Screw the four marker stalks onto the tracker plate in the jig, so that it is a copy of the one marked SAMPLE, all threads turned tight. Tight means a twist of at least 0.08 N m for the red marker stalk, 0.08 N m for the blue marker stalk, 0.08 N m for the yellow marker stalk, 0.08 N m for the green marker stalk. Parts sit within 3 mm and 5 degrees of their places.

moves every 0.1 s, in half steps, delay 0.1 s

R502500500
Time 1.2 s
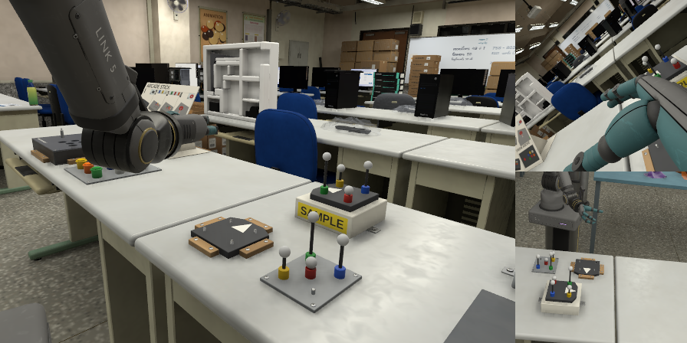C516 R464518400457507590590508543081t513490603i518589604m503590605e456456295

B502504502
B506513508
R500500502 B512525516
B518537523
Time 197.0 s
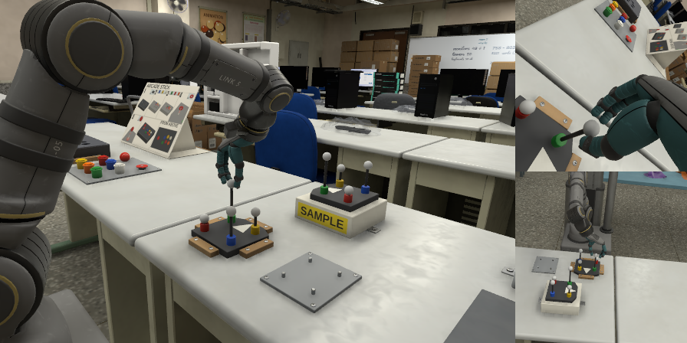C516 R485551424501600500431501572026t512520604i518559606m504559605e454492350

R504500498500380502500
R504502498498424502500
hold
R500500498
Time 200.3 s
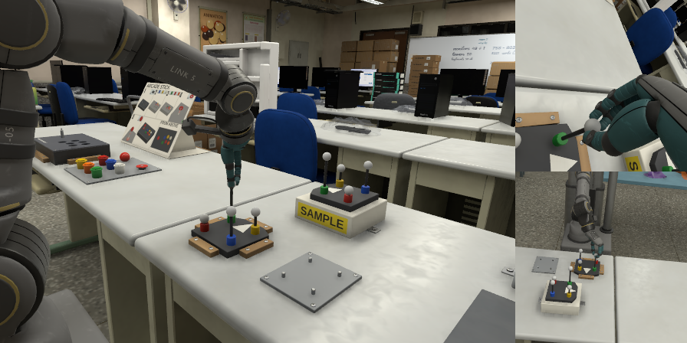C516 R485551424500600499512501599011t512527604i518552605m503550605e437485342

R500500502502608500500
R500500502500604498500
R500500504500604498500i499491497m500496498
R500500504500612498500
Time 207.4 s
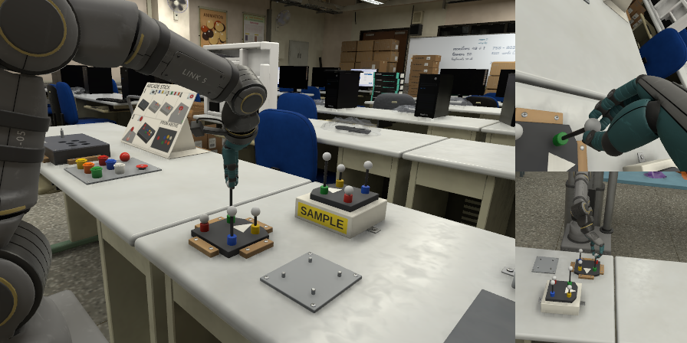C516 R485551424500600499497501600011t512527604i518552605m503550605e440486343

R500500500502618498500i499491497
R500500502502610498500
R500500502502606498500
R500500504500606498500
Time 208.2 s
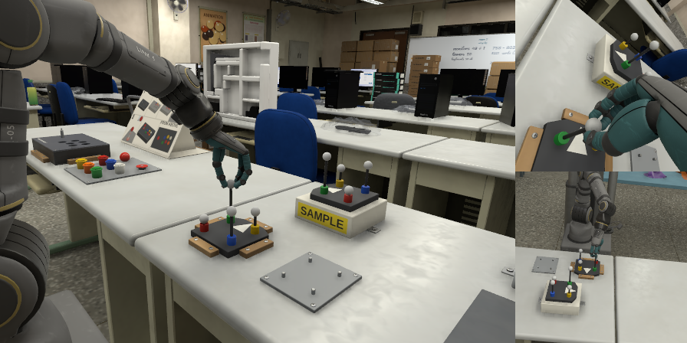C516 R485551424498600499597502525011t511527604i518552605m503550604e432485342

R506496502500646496500
R504498502498646496500
R504500500496646498500
R502502498496636498500t503508498i499494498m500498500
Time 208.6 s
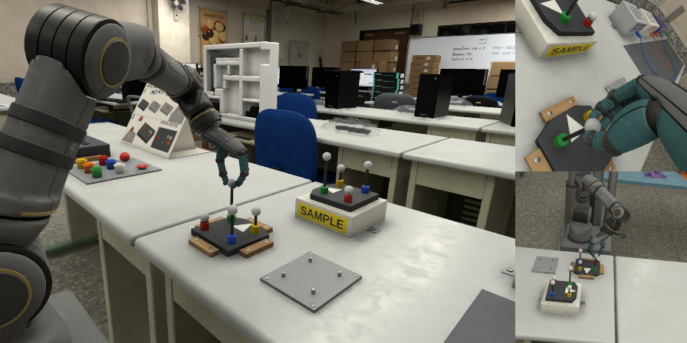C516 R485551424499600502584502446011t512527604i518552605m503550604e448492356

R500502498496596498500t501502500i500498500m500499500
Rt500499500i500501500m500501500
Rt500499500i500501500m500502500
Rt501498500i500502500m500502500
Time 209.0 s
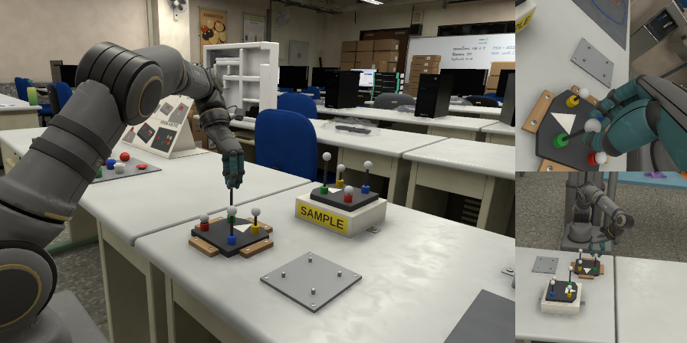C516 R485551424501600501547500412014t511525604i519553606m503551605e454501369

Rt501498500i500503500m500503500
Rt501495500i500506500m500507500
hold
hold
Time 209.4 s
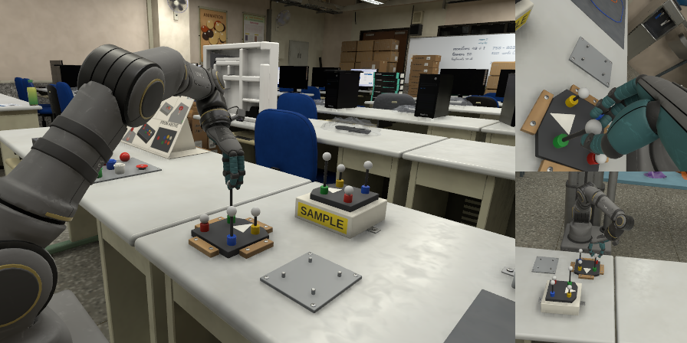C516 R485551424501600500546500411022t512522604i518557606m503556605e454502370

Ri499501500
R502498500500492500500
R502498500500454502500
R502498500500412502500
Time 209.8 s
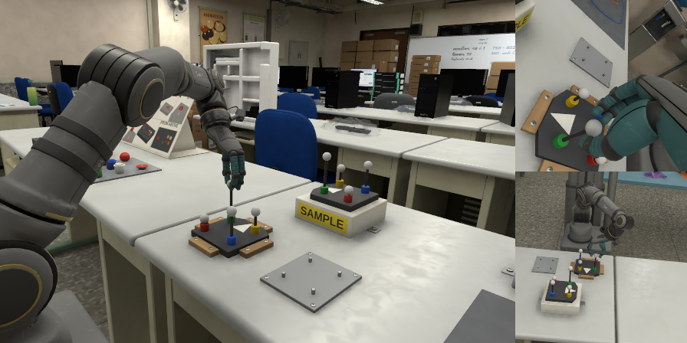C516 R486551424500600500548500412026t512520604i518559606m503559605e454502370

R500498498500382500500
R500498498500370500500
R498498498500366498500
R498500498500366500500
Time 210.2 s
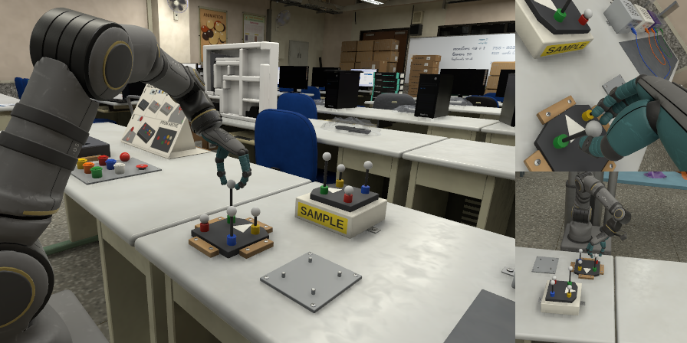C516 R486551424499600500592501460027t512520604i517559606m503559605e448493358

R498500498500364500500
R500500498500366500500
R502498498502374500500
R504496500504384500500
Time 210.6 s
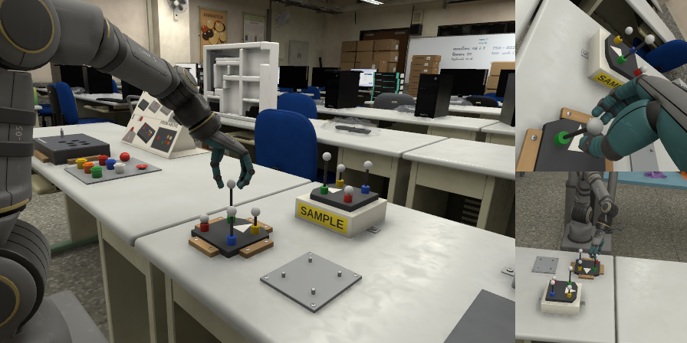C516 R485552424499600498593502536027t512520604i517559606m503559605e434486343

R506494500504392498500
R506494502504394498500
R506494502504394500500
R504496502504386500500
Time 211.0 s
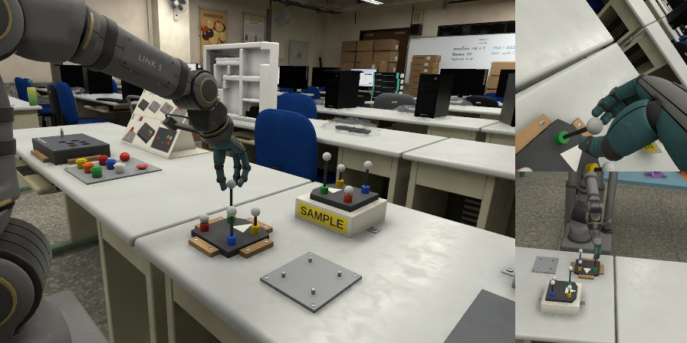C516 R485552423500600498554502584027t512520604i517559606m503559605e428485339

R504496502504376502500
R502496504504368502500
R502496504502364502500
R502498502502364502500
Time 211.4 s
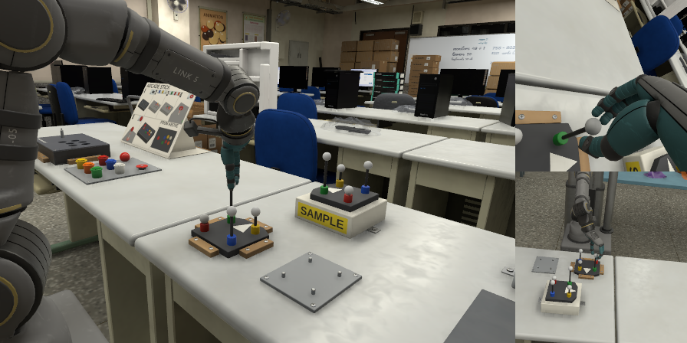C516 R485551424501600499487501599027t512520604i517559606m503559605e437486342

R502500500500364502500e618552549
R502500498500364504500
R504500498500372504500
R504500498500408502500
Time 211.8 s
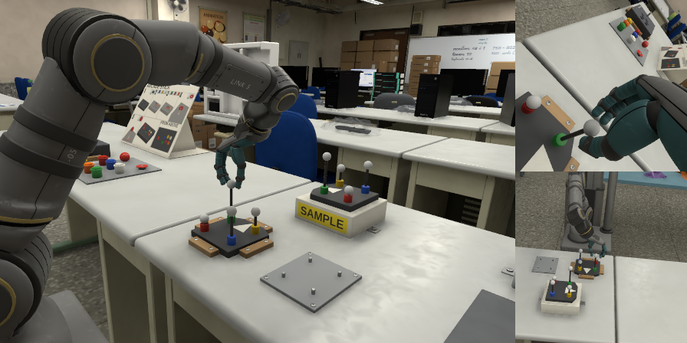C516 R485551424501600500421501561027t512520604i517559606m503559605e456493350

R502500498500450502500
hold
hold
hold
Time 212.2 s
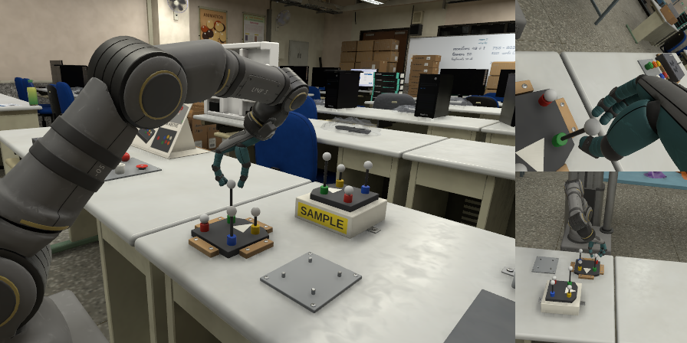C516 R485551424500600500406500534027t512520604i517559606m503559605e464500356

R502500500
hold
Rt500502500i500498500
Rt501506499i500495499m500498500
R500498500t500505500i500494500m500495500
Rt500504500i500494500
Rt500502500i500496500m500495500
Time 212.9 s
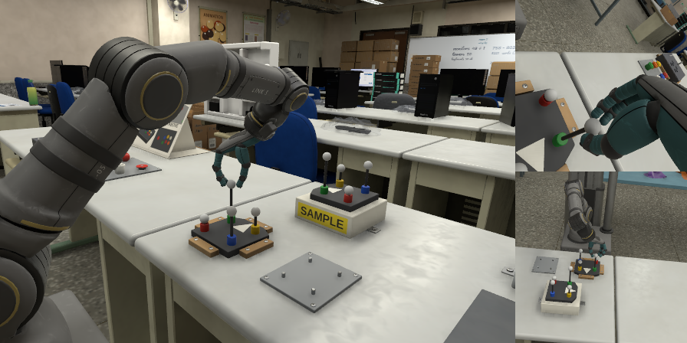C516 R485551424500600500406500534020t513524604i517555605m503557605e464500356

Rt500503500i500499500m500495500
Rt500499500m500495500
Rm500495500
Rm500495500
